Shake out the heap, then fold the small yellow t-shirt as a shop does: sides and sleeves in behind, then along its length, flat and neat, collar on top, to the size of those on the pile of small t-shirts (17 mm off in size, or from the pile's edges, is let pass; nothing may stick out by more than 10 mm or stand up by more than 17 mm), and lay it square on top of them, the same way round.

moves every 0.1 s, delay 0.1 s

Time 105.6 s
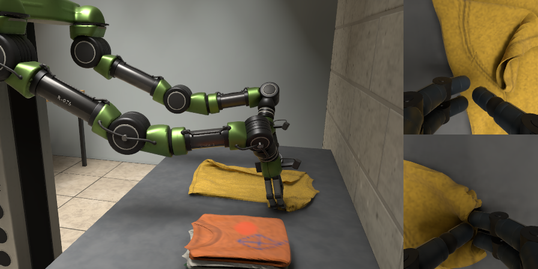C515 R557612478523596484462494408000t500493642i512508644m488508644e450558473 L562600546518598489445500416002t500510646i512491647m488491646e475551575

Ri500497499m500497499
hold
Rt500503499i500497499
Rm500496499
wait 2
Rt500504499i500496499 L499503498
Rm500495499 L501508497500499500500t500495500i500504500m500503501
Rt500505498i500495498 L502514495500498500500i500505500m500504501
Rt500506498i500494498m500494498 L502517493m500505500
Rt500509496i500493497m500492497 L500517489500498500500t500494497i500505498m500505498
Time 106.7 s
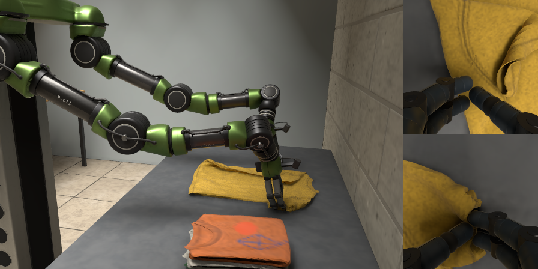C515 R557612478523596484462494408000t500494643i512507645m488507645e450558473 L562603545517598489446500416000t500506646i512494647m488493647e475550575

Rt500511495i500491496m500490496 L497515485500498500500t500490495i500508496m500508496
Rt500513493i500489495m500489495 L491510481t500484492i500513494m500512494
Rt500514492i500488494m500487494 L486506477t500487493i500511495m500510495
Rt500515492i500487494m500486494 L482503474500498499500t500494497i500505498m500505498
L480503473t500500501i500501500m500501500
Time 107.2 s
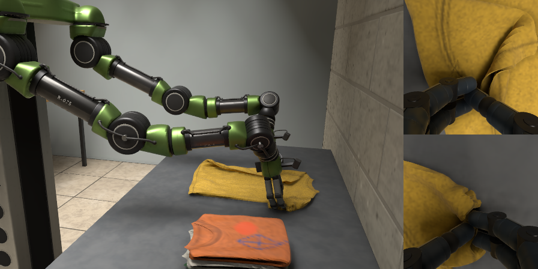C515 R557612478523596484462494408000t500495642i512506645m488507645e450558473 L560608539517598489448500415000t500502644i512497646m488497646e474552572

L479503472500496500500t500492496i500507497m500506497
L478502470500495500500t500484491i500513494m500513494
L479502470500494500500t500480488i500516492m500516492
L479502472500494500500t500484491i500514493m500513494
L482501478499494499500t500483489i500515492m500514492
